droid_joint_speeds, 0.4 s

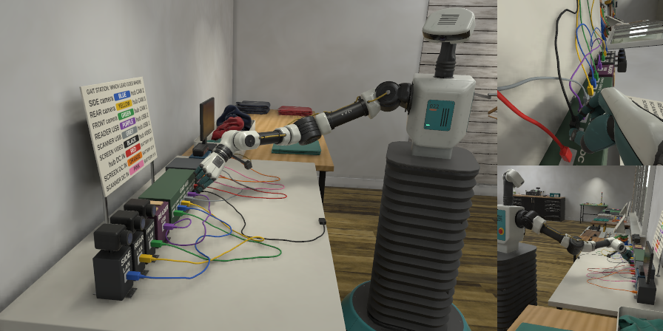R joints 26 60 56 64 -39 -69, 486 -763 852, 24 -63 -74, 93 36 -1, 6, tips 18 32 124, 16 62 125, 7 45 63, -11 43 55, -22 42 51. Torso joints 283. Base. Camera 1624 -133 1325, -89 -35 -28, -37 93 2

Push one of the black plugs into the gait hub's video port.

[-0.24, 0.07, 0.24, -0.06, 0.07, 0.28, 1.00, -0.001, -0.009, 0.007, -0.001, 0.008, 0.006, 0.000, 0.000, 0.000, 0.000, 0.000, 0.000, 0.000, 0.000, 0.000, 0.000, 0.000, -0.001, -0.002]
